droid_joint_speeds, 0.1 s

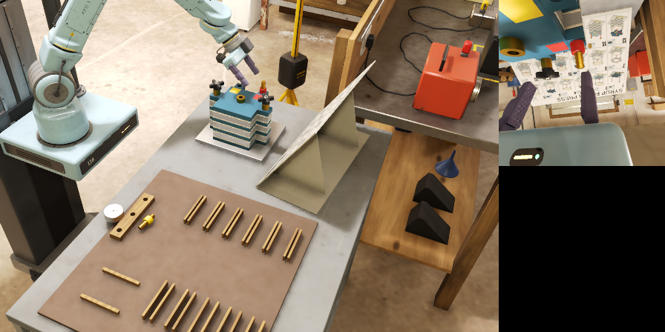R joints -51 28 -12 106 -69 28 87, 550 323 207, 68 0 -73, 0 100 0, 67. Torso joints 541. Base. Camera 1027 -869 962, -28 69 -66, 91 40 4

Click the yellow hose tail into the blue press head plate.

[0.31, -0.53, 0.25, 0.45, 0.44, 0.10, -0.62, 0.07, 0.000, 0.000, 0.000, 0.00]
